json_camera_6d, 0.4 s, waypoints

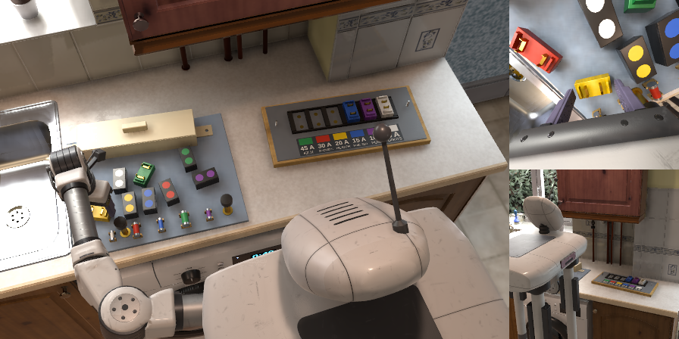R -392 100 1355, 1 50 86, 99 11 -8, 70. Base. Camera 1252, -1 -51 -86
{"arm": {"position": [-0.392, 0.100, 1.355], "rotation": [0.140, -0.857, 0.497, 0.990, 0.114, -0.083], "gripper": 0.070}, "base": [0.000, 0.000, 0.000]}

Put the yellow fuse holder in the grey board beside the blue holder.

{"arm": {"position": [-0.392, 0.104, 1.363], "rotation": [0.140, -0.857, 0.496, 0.990, 0.114, -0.083], "gripper": 0.056}, "base": [0.000, 0.000, 0.000]}
